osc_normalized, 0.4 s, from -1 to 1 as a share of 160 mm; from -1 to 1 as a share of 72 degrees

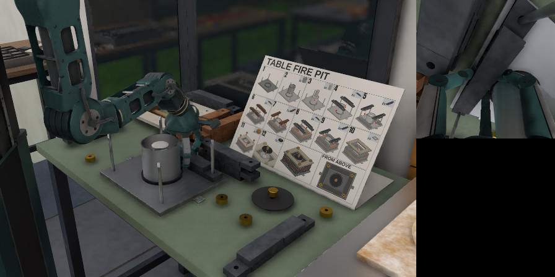R 276 275 30, -3 2 -100, -74 -67 0, 42, tips 0 -34 152, 23 13 151, -23 13 151. Base. Camera 332 -779 603, 1 90 -44, 100 -2 -2

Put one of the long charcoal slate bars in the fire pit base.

[0.001, -0.003, 0.007, 0.000, 0.000, 0.000, 0.36, 0.000, -0.044, 0.008, 0.027, 0.028, 0.002, -0.030, 0.028, 0.004, 0.000, 0.000, 0.000]
